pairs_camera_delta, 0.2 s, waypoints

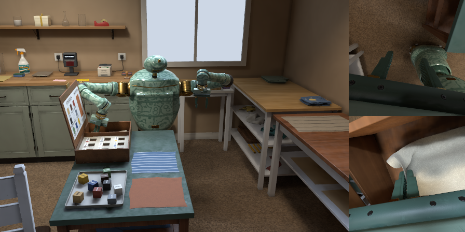R -517 117 2059, -32 90 28, 94 28 19, 4. L 183 -66 2122, -1 94 34, -100 -4 7, 56. Base. Camera 834, 1 -94 -33

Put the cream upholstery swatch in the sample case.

R: position x=+0 y=-3 z=-2 grip=+37 | L: position x=+0 y=+0 z=+0
